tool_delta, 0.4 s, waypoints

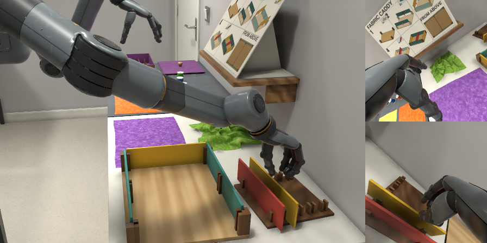R 244 484 848, 5 100 2, 95 -5 32, 17, tips 16 30 123, 25 64 125, 6 63 124, -14 64 121. L -138 234 1272, 0 100 0, -96 0 -27, 96, tips 17 13 122, 29 -106 123, 6 -107 125, -18 -107 121. Base. Camera 1416, 0 38 92, 100 0 0

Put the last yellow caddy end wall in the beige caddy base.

R494492541500500499500t501500500i500501500m500500500r500500500 L500500500 B500500500
